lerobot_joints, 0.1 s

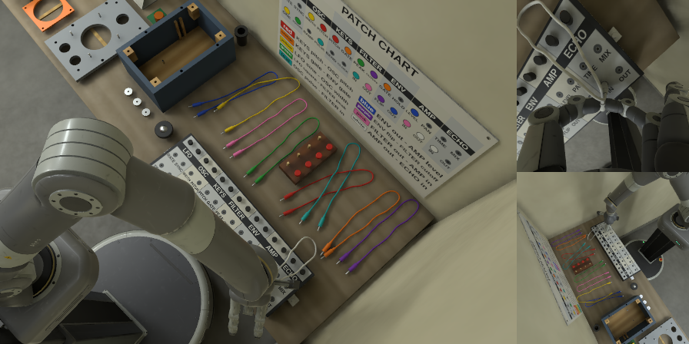R joints 28 40 -26 120 26 32 61, 349 -351 70, -1 0 -100, -85 -53 1, 4, tips 0 -15 156, 30 111 168, 0 12 159, -30 113 167. Torso joints 878. Base. Camera 311 -425 1184, 23 22 -95, 66 -75 -2
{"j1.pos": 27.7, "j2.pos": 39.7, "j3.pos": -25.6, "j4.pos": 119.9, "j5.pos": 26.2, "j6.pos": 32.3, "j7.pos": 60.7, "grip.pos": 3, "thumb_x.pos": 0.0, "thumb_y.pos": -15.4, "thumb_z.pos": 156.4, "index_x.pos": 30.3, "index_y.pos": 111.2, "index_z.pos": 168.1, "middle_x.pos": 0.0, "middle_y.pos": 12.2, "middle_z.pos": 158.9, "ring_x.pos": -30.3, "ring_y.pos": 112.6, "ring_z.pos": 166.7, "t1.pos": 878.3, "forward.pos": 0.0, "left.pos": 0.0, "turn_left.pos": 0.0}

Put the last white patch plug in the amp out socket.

{"j1.pos": 25.9, "j2.pos": 37.3, "j3.pos": -27.9, "j4.pos": 120.0, "j5.pos": 23.6, "j6.pos": 35.2, "j7.pos": 61.6, "grip.pos": 0, "thumb_x.pos": 0.0, "thumb_y.pos": -6.4, "thumb_z.pos": 151.4, "index_x.pos": 30.3, "index_y.pos": 107.5, "index_z.pos": 170.1, "middle_x.pos": 0.0, "middle_y.pos": -4.5, "middle_z.pos": 149.6, "ring_x.pos": -30.3, "ring_y.pos": 104.4, "ring_z.pos": 171.7, "t1.pos": 878.4, "forward.pos": -0.2, "left.pos": 0.0, "turn_left.pos": 0.0}
